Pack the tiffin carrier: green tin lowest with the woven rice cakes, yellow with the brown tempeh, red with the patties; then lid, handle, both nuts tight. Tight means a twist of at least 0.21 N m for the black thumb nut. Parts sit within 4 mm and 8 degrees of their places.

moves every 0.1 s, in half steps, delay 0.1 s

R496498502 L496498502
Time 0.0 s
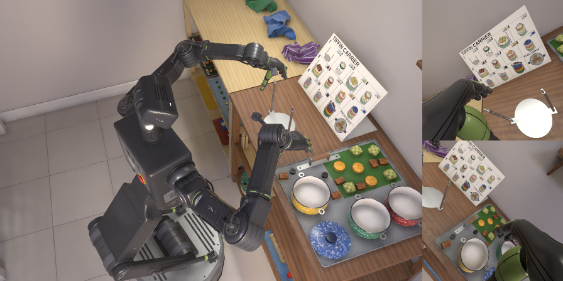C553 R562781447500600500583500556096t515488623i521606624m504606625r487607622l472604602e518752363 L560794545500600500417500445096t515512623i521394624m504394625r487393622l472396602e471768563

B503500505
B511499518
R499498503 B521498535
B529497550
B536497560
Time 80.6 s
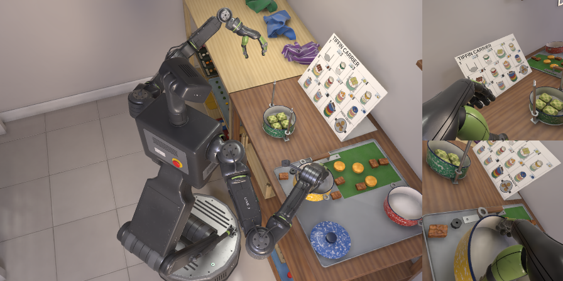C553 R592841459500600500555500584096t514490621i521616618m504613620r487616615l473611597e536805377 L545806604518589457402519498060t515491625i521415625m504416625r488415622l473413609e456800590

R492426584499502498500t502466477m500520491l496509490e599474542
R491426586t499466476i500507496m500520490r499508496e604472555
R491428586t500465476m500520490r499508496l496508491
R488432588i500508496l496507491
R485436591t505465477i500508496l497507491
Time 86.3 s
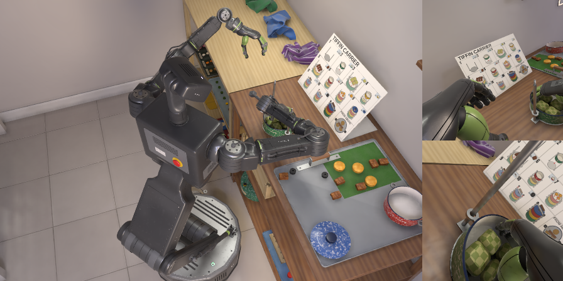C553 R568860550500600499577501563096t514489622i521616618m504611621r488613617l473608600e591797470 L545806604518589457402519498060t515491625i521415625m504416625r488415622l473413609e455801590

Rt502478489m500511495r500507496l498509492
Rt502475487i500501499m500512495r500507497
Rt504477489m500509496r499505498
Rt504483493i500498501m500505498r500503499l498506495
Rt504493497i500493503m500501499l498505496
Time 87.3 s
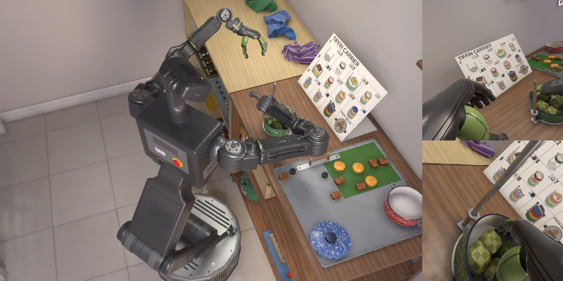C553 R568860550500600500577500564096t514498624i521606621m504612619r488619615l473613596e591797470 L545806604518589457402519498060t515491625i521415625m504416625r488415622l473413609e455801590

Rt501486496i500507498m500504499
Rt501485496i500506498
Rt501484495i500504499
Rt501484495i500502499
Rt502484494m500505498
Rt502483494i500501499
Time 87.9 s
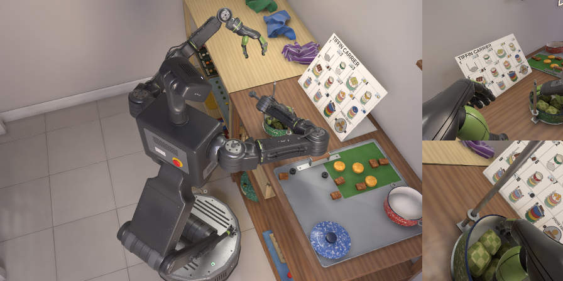C553 R568860551501600500577500563096t513494623i521616618m504613620r488617616l473611597e591797471 L545806604518589457402519498060t515491625i521415625m504416625r488415622l473413609e455801590

hold
hold
hold
R499482498t501485494
R499464498
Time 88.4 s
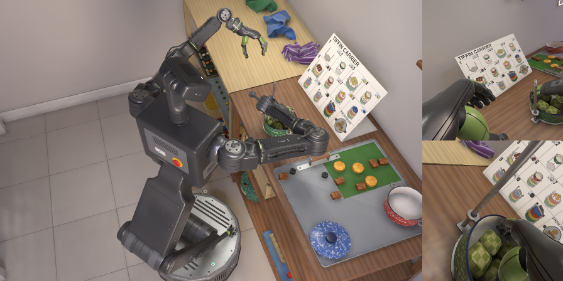C553 R568860550501600500577500563096t514491622i521617617m504612620r488617616l473611597e591797471 L545806604518589457402519498060t515491625i521415625m504416625r488415622l473413609e455801590

R503438501m500506498r500502499
R505418502i500501500
R514402507500502500500
R521398508e501454493
R528398510e499448492
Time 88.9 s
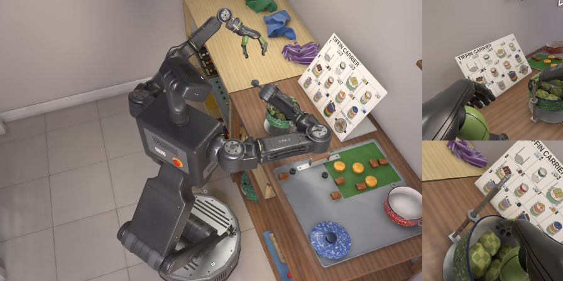C553 R570841551500600500578500563096t513490621i521616618m504612620r488616616l473611597e591790469 L545806604518589457402519498060t515491625i521415625m504416625r488415622l473413609e455801590

R528398510
R525398509
R518394507
R500398500500502500500
R478408494e488458514
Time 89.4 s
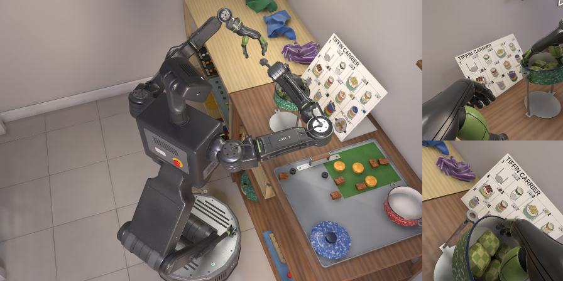C553 R577814553500600499578500562096t513490621i521616618m504612620r488616616l473612597e590778468 L545806604518589457402519498060t515491625i521415625m504416625r488415622l473413609e455801590

R454440489e488462514
R442480488501500497500
R459524491
R483548496
R499548498
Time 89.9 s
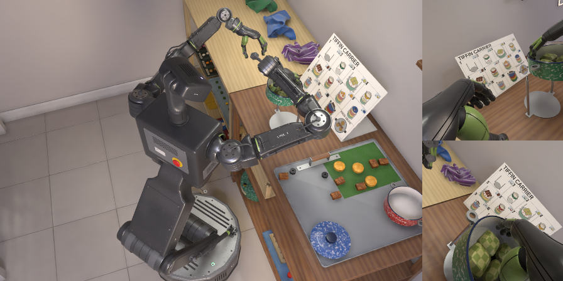C553 R567810551501600500579499562096t513490621i521616618m504612620r488616616l473612597e589774471 L545806604518589457402519498060t515491625i521415625m504416625r488415622l473413609e455801590

R499532498
R497512497
hold
R497494499
hold
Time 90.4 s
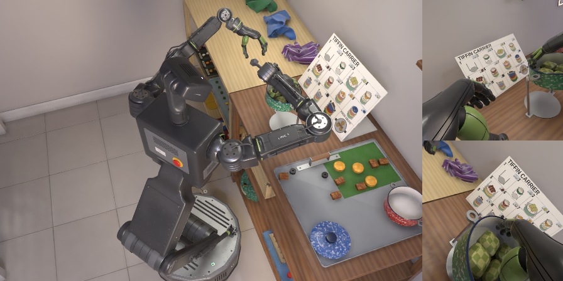C553 R567815551501600500579499562096t513490621i521616618m504612620r488616616l473612597e589776470 L545806604518589457402519498060t515491625i521415625m504416625r488415622l473413609e455801590

hold
hold
hold
R507496501499500498500
R517496504499500494500
R526496504501500491500
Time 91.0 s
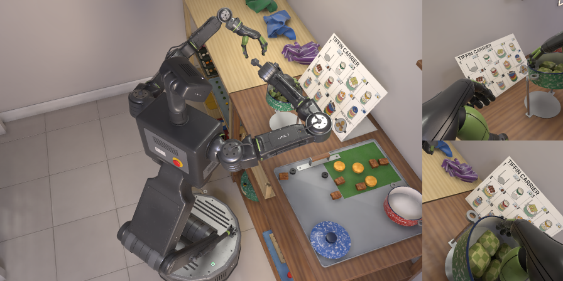C553 R569815552502600500579499562096t513490621i521616618m504612620r488616616l473612597e589776470 L545806604518589457402519498060t515491625i521415625m504416625r488415622l473413609e455801590

R531496506502500490500
R526496504501500493500
R519496503500498496500
R507496501
R500498500501500497500
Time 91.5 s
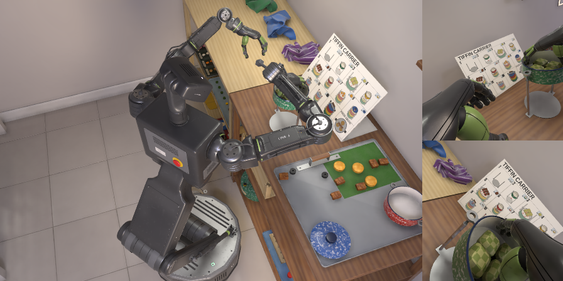C553 R576815553508600501578494563096t513490621i521616618m504612620r488616616l473612597e590777469 L545806604518589457402519498060t515491625i521415625m504416625r488415622l473413609e455801590

hold
hold
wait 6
R495494498
hold
hold
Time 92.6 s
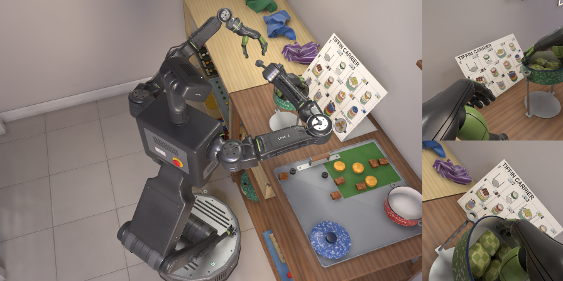C553 R576816553508600501578493562096t513490621i521616618m504612620r488616616l473611597e590777469 L545806604518589457402519498060t515491625i521415625m504416625r488415622l473413609e455801590

R497496499
R497498499
R499508498
R501516497
R501520497
R497518499e502506499
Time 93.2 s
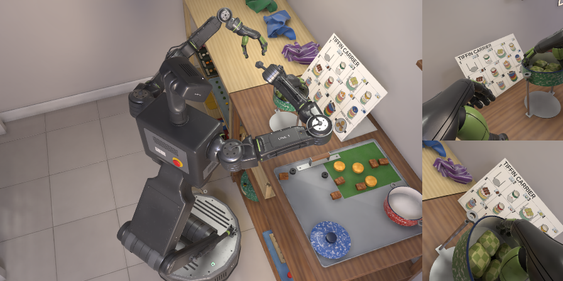C553 R576818553508600501578493562096t513490621i521616618m504612620r488616616l473611597e590778469 L545806604518589457402519498060t515491625i521415625m504416625r488415622l473413609e455801590

R497510499
R497498499500498500500
hold
R497494499500500500500
hold
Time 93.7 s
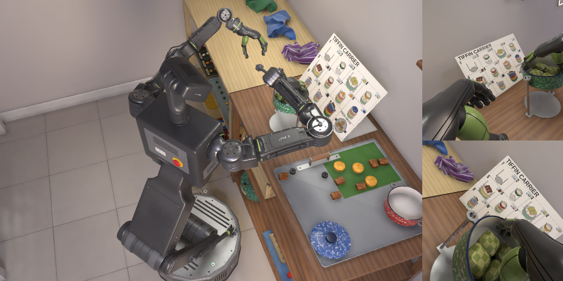C553 R576821553508600501577493563096t513490621i521616618m504612620r488616616l473611597e590779468 L545806604518589457402519498060t515491625i521415625m504416625r488415622l473413609e455801590

hold
R496502500
R496510500
R497512499
R499510498
hold
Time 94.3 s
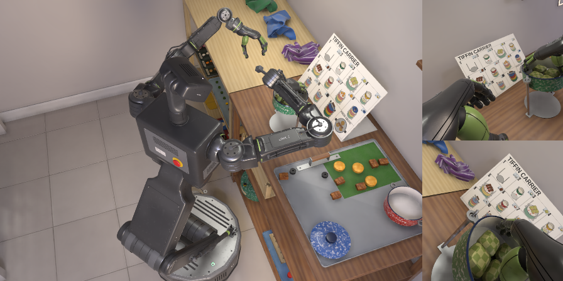C553 R576824553508600501578493563096t513490621i521616618m504612620r488616616l473611597e591780468 L545806604518589457402519498060t515491625i521415625m504416625r488415622l473413609e455801590

R497498499
hold
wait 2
R497508499
R497524499
R497540499
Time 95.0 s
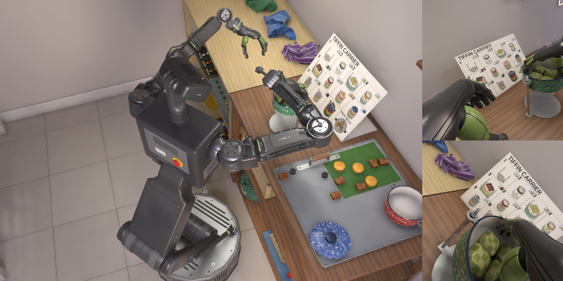C553 R576825553508600501578493563096t513490621i521616618m504612620r488616616l473611597e591781468 L545806604518589457402519498060t515491625i521415625m504416625r488415622l473413609e455801590

R497548499e502520504
R498554496e500518504
R498552496
R497542497
R497528499
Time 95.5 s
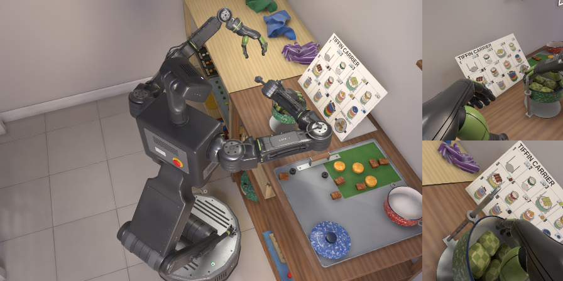C553 R576839553508600501577494563096t513490621i521616618m504612620r488616616l473611597e591787469 L545807604518589457402519498060t515491625i521415625m504416625r488415622l473413609e455801590

R497520499499500498500
R497514499
hold
R497498499
hold
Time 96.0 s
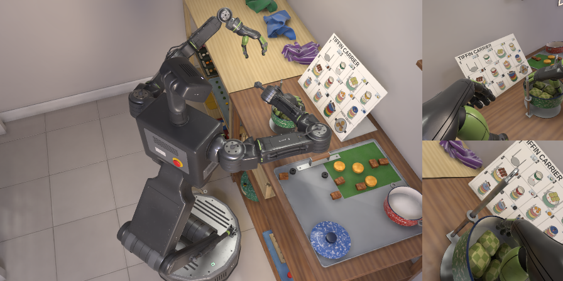C553 R576846553508600500577493563096t513490621i521616618m504612620r488616616l473611597e591790469 L545806604518589457402519498060t515491625i521415625m504416625r488415622l473413609e455801590

hold
R497496499t502487495i500501499m500504499l498505496
Rt499489497i498498501m500486501r499496501l498502498
Rt500494499i497496503m500453490r500463502l500483508
Rt501498501i497492505m501437468r501430478l503450505
Rt502503502i497493504m502450456r502434456l506431479
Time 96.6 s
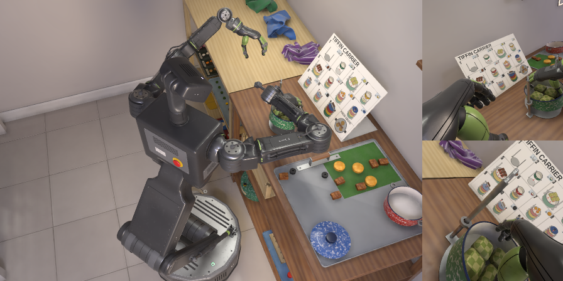C553 R576846553508600501578493563095t513487621i519613620m504580616r488593619l473602602e591790469 L545806604518589457402519498060t515491625i521415625m504416625r488415622l473413609e455801590

Rt502502502i497494503m502478470r502464452l505448456
Rm501495488l503478462
Rm500499494r501499490
Rm500499495r500501497
R497490499500502500500t500512501i500489501r500500498l501501496
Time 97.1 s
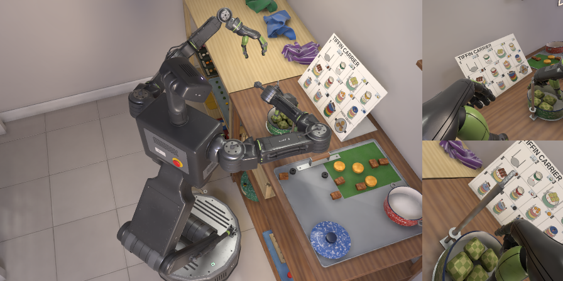C553 R576845553508600501577493563072t515488623i515604624m506544576r490540568l478538564e591790469 L545806604518589457402519498060t515491625i521415625m504416625r488415622l473413609e455801590

R497474499500504500500i500488501
R497468497500512500500t500514501i500487501
R497478493500522500500t500506500i500497500l500500499
R495490489498532501500t500510501i500491501m500500499r500500499l500500499
R494494487498538501500t500505500i500496500m500500499r501500500
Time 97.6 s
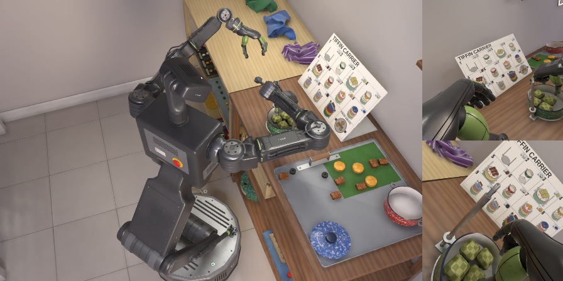C553 R576841552508600500585494553049t515503624i515591626m506543574r490540566l479539560e591788471 L545806604518589457402519498060t515491625i521415625m504416625r488415622l473413609e455801590

R494494487498538501500m500500501r501500500e490492533
R494494487498538501500t500502500i500499500m500500501r500501500
R494492487498538501500t501516499i501485499m500500498r499500498l500500498e489492531
R495494489498538501500t500505500i500495500m500500499r499500500l501500500e488478529
R495494489500538500500t501513498i501487498m500500497r500500498l500500498e486462528
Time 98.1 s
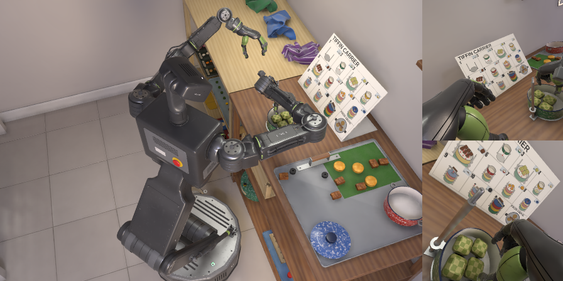C553 R575840549505600496599496516028t516517624i516577626m506544573r490540565l479539558e588785480 L545806604518589457402519498060t515491625i521415625m504416625r488415622l473413609e455801590

R494492487500538500500t499491500i499509500m500500501r500500501l500500501e482458529
R494492487498538501500i499509500r500500501e484462524
R495494489498534501500m500500502e485470522
R496494491498528501500e486476519
R498494494498520501500e490484513
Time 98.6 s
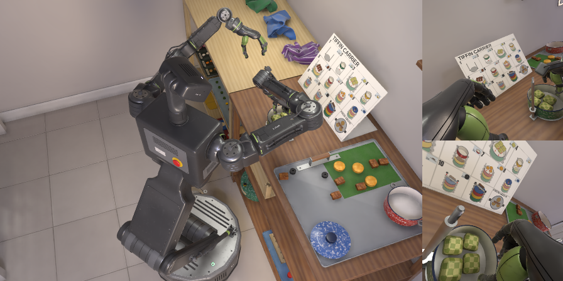C553 R574839546502600494599497486040t515509624i515585625m506543574r490540566l478539559e584777485 L545806604518589457402519498060t515491625i521415625m504416625r488415622l473413609e455801590

R498496496500510500500
R498498496500504500500
hold
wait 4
R499500498
hold
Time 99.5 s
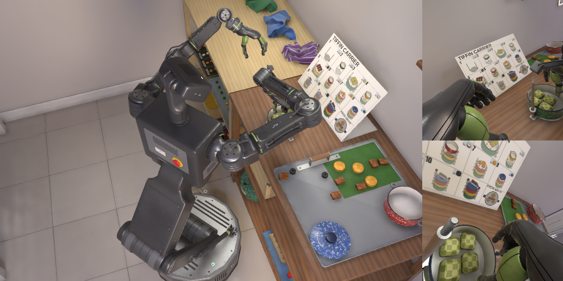C553 R574839545502600494598497479041t514508624i515586625m506543574r490540566l478539559e583775487 L545806604518589457402519498060t515491625i521415625m504416625r488415622l473413609e455801590

hold
hold
R500512500496500502500e493490509
R500530500492500506500e489490515
R500544500492500506500e494508516
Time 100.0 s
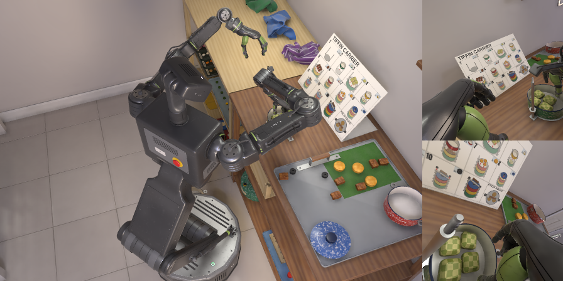C553 R574841545501600492598498479041t514508624i515586625m506543574r490540566l478539559e583775488 L545806604518589457402519498060t515491625i521415625m504416625r488415622l473413609e455801590

R499552498492500506500e496522517
R500552496
R500546496
R498534496
R497524497
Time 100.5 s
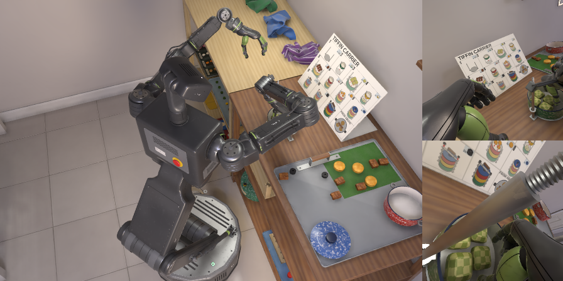C553 R574854545497599487598500479041t514508624i515586625m506543574r490540566l478539559e582779491 L545806604518589457402519498060t515491625i521415625m504416625r488415622l473413609e455801590

R499518498
R500514500
R499508498
hold
hold
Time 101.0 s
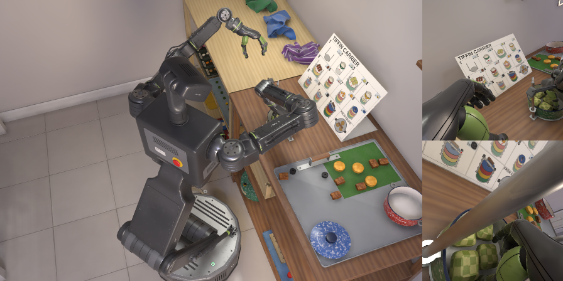C553 R574859545497599487598500479041t514508624i515586625m506543574r490540566l478539559e582782492 L545806604518589457402519498060t515491625i521415625m504416625r488415622l473413609e455801590

R497498499t500505500i500495500
hold
Rt500505500i500495500
Rt500504500i500495500
Ri500495500
Rt500503500i500495500
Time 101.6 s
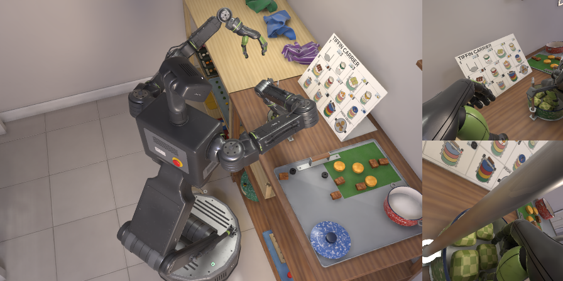C553 R574859545497599487598500479033t514514624i515580625m506543574r490540566l478539559e582782492 L545806604518589457402519498060t515491625i521415625m504416625r488415622l473413609e455801590

Rt501499500i500499500
Rt501503500i501496500m500500499
Rt501507499i501493499m500500497r500500497l501500497
hold
Rt500508499i500492499m500500497r500500497
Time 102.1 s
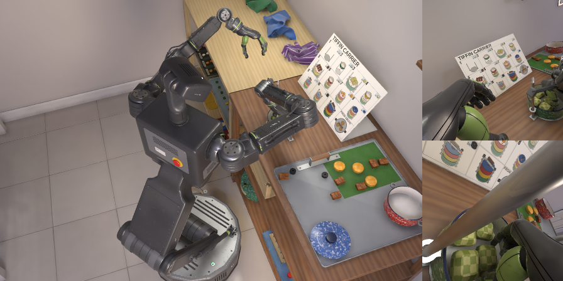C553 R574859545497599487598500479030t515515624i515576626m506544573r490540565l479539559e582782492 L545806604518589457402519498060t515491625i521415625m504416625r488415622l473413609e455801590

Rm500500497r500500497l500500498
Rm500500497l500500498
Rt500508499m500500497r500500497l500500498
R496494495m500500497r500501497l501501498
R494492492
